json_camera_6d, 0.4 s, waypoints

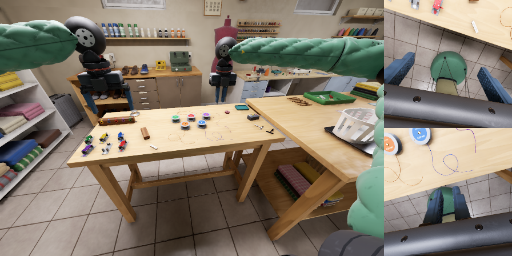R 137 -140 629, 0 82 57, 99 -7 9, 18. L -284 -72 464, 0 82 57, 97 -13 20, 110. Camera 480, 0 -82 -58
{"right": {"position": [0.137, -0.140, 0.629], "rotation": [-0.114, -0.568, 0.815, 0.993, -0.066, 0.093], "gripper": 0.018}, "left": {"position": [-0.284, -0.072, 0.464], "rotation": [-0.237, -0.558, 0.795, 0.971, -0.134, 0.196], "gripper": 0.110}}

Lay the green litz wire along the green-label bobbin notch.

{"right": {"position": [0.025, -0.143, 0.734], "rotation": [0.061, -0.578, 0.814, 0.998, 0.035, -0.050], "gripper": 0.018}, "left": {"position": [-0.284, -0.071, 0.463], "rotation": [-0.238, -0.559, 0.794, 0.971, -0.135, 0.196], "gripper": 0.110}}
